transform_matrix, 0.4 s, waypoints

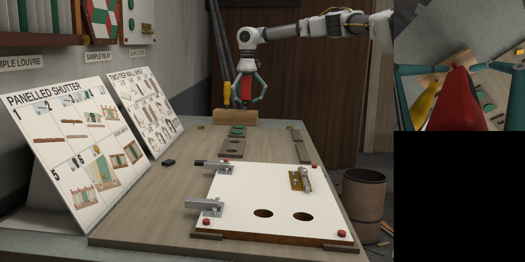R 212 -834 94, 0 0 -100, 11 99 0, 52, tips 0 -33 175, 28 16 175, -28 16 175. Base. Camera 956 596 360, -33 -91 -23, -94 34 1
matrix: -0.994 0.110 0.002 0.212 0.110 0.994 -0.003 -0.834 -0.002 -0.003 -1.000 0.094; gripper: 0.052; thumb: 0.000 -0.033 0.175; index: 0.028 0.016 0.175; middle: -0.028 0.016 0.175
base: 0.000 0.000 0.000

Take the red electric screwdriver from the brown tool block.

matrix: -0.994 0.110 0.002 0.212 0.110 0.994 -0.004 -0.834 -0.002 -0.003 -1.000 0.085; gripper: 0.038; thumb: 0.000 -0.025 0.167; index: 0.021 0.012 0.168; middle: -0.022 0.012 0.168
